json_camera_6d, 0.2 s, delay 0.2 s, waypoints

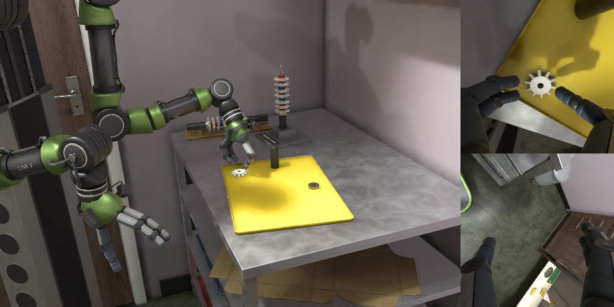R -187 199 924, 60 79 14, 74 -48 -48, 126, tips 0 -75 146, 12 74 147, -12 74 147. L 29 38 1449, 7 92 39, 62 27 -74, 48, tips 0 33 130, 12 -32 131, -12 -32 131. Base. Camera 1435, -7 -92 -39
{"right": {"position": [-0.187, 0.199, 0.924], "rotation": [0.313, -0.391, 0.865, 0.735, -0.477, -0.482], "gripper": 0.126, "thumb": [0.000, -0.075, 0.146], "index": [0.012, 0.074, 0.147], "middle": [-0.012, 0.074, 0.147]}, "left": {"position": [0.029, 0.038, 1.449], "rotation": [0.781, -0.295, 0.551, 0.621, 0.270, -0.736], "gripper": 0.048, "thumb": [0.000, 0.033, 0.130], "index": [0.012, -0.032, 0.131], "middle": [-0.012, -0.032, 0.131]}, "base": [0.000, 0.000, 0.000]}

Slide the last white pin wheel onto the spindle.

{"right": {"position": [-0.187, 0.199, 0.924], "rotation": [0.313, -0.391, 0.865, 0.735, -0.477, -0.482], "gripper": 0.126, "thumb": [0.000, -0.075, 0.146], "index": [0.012, 0.074, 0.147], "middle": [-0.012, 0.074, 0.147]}, "left": {"position": [0.031, 0.045, 1.449], "rotation": [0.781, -0.295, 0.551, 0.621, 0.270, -0.736], "gripper": 0.048, "thumb": [0.000, 0.034, 0.130], "index": [0.012, -0.032, 0.131], "middle": [-0.012, -0.032, 0.131]}, "base": [0.000, 0.000, -0.001]}
